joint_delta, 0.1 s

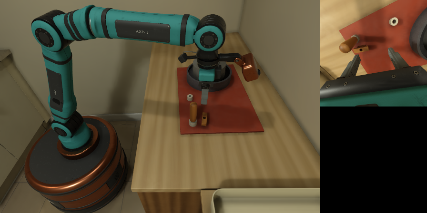R joints 38 18 76 0 86 -4, 678 -473 114, 0 1 -100, 55 83 1, 76. Camera 365 -933 567, 21 70 -68, 93 -36 -9

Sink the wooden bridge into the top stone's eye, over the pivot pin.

R531527505495500475500
